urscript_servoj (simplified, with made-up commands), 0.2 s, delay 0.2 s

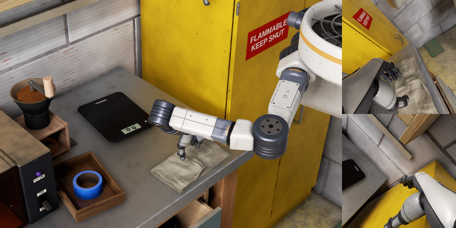R joints 123 2 -86 75 -95 93 -108, 462 80 357, 0 0 -100, 100 0 0, 96, tips 15 -12 123, 21 106 124, 4 106 125, -13 107 122, -28 104 102. L joints -46 70 48 94 117 -97 -102, 256 393 81, 6 -8 -100, 6 100 -7, 46, tips 15 -16 124, 21 -77 125, 4 -77 125, -13 -78 121, -28 -80 110. Torso joints 633. Camera -358 1417 1081, 44 -67 -59, -83 -56 1
right: servoj([2.1533, 0.0420, -1.5006, 1.3045, -1.6502, 1.6197, -1.8823])
right: rq_move(0)
right: set_thumb([0.015, -0.012, 0.123])
right: set_index([0.021, 0.106, 0.124])
right: set_middle([0.004, 0.106, 0.125])
right: set_ring([-0.013, 0.107, 0.122])
right: set_little([-0.028, 0.104, 0.102])
left: servoj([-0.8003, 1.2187, 0.8319, 1.6458, 2.0438, -1.6910, -1.7814])
left: rq_move(133)
left: set_thumb([0.015, -0.016, 0.124])
left: set_index([0.021, -0.077, 0.125])
left: set_middle([0.004, -0.077, 0.125])
left: set_ring([-0.013, -0.078, 0.121])
left: set_little([-0.028, -0.080, 0.110])
set_torso([0.633])

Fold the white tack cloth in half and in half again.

left: servoj([-0.7872, 1.3433, 0.7497, 1.6254, 2.0430, -1.6966, -1.8281])
left: set_index([0.021, -0.078, 0.125])
left: set_middle([0.004, -0.078, 0.125])
left: set_ring([-0.013, -0.079, 0.121])
